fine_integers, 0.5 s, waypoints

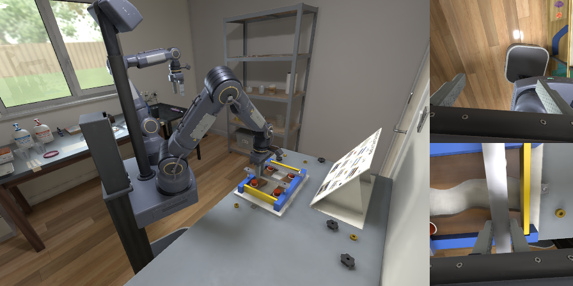R 423 -301 113, 0 0 -100, -96 -29 0, 24. L 310 319 414, 0 0 -100, 0 -100 0, 110. Base. Camera -112 -847 653, 44 78 -44, 85 -52 -6
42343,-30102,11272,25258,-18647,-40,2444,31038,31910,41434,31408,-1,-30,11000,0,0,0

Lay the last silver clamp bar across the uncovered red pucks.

42373,-30271,11061,25266,-18632,-11,0,31075,31930,41421,31407,-1,-17,11000,7,0,3
